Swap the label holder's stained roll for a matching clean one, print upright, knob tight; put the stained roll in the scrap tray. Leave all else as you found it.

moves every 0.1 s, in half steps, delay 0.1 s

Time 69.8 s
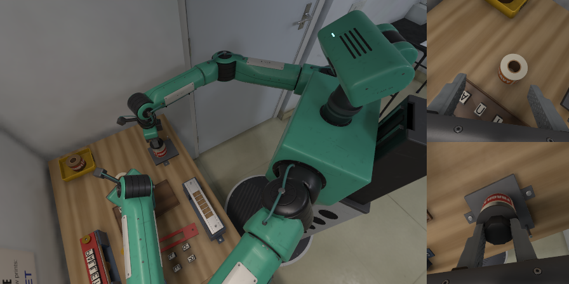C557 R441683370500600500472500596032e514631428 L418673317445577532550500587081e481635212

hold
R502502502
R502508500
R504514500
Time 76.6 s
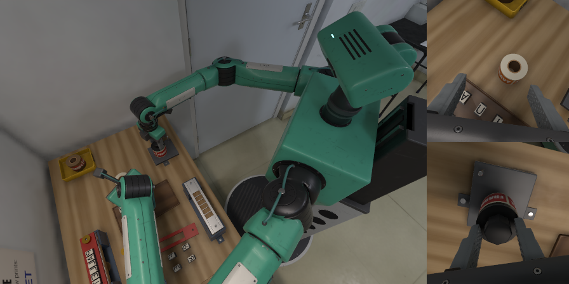C557 R442687370500600500586500449043e514637428 L418673317445577532550500587081e481636212

R502496502500384502500
R504498500500384502500e498500496
R504498500500384502500
R502498500500384500500
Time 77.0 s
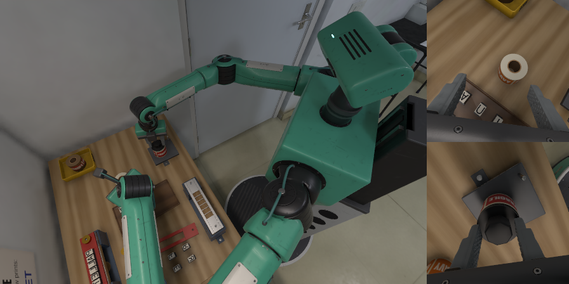C557 R442687370500600500596500529043e514635429 L418673316445577532550500587081e481636212

R502498502500384500500
R502498500500384502500
R504496500500384502500
R504496500500384502500
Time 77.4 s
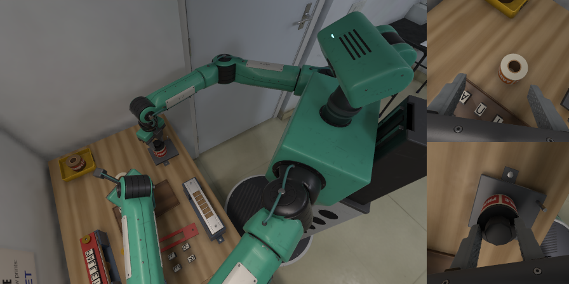C557 R442687370500600500542500591043e514634429 L418673316445577532550500587081e481636212

R502498502500390500500
R502498502500424500500
R502498500500462500478
hold
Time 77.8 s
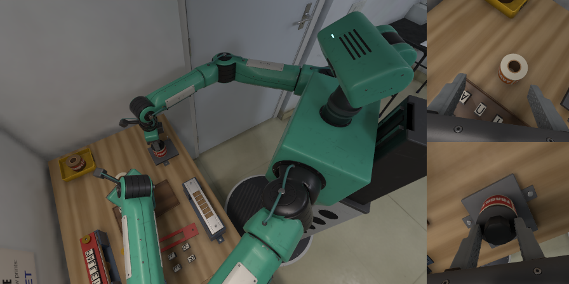C557 R442687370500600500471500596043e514633429 L418673316445577532550500587081e481636212

R504498500500506500500
R504498500500548500500
R504498500500590500500e500514496
R504498500500612500500
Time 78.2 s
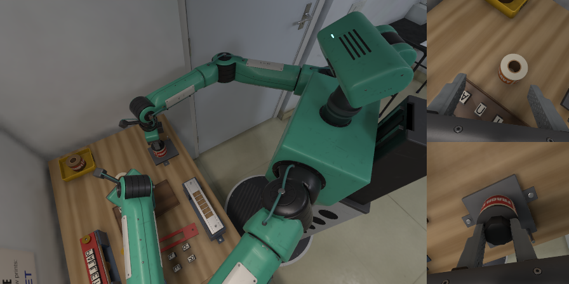C557 R442687370500600500479500598032e514633429 L418673317445577532550500587081e481636212

R504498500500616498500
R504498500500616498500
R504498500500616498500
R504498500500616498500
